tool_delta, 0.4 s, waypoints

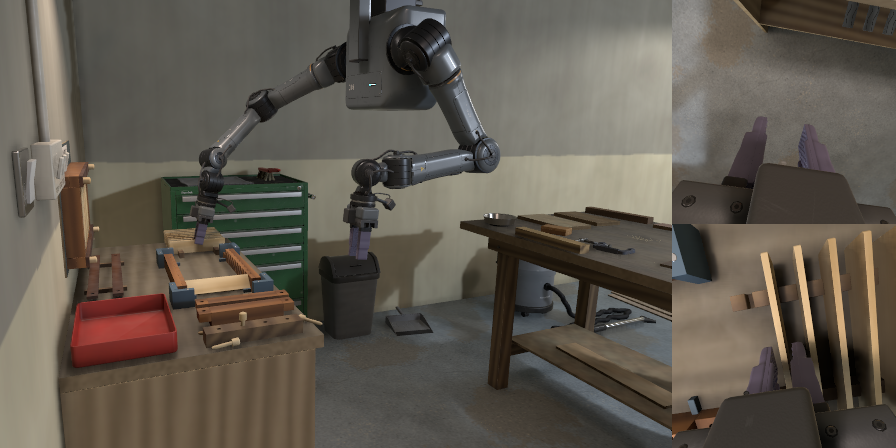R -471 410 1714, -22 97 -10, -41 0 91, 18. L 62 332 1272, -8 99 -7, -39 4 92, 35. Base. Camera 458, 0 20 98, 100 -2 0

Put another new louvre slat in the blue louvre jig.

R500501500500500500483 L500500500 B500500500
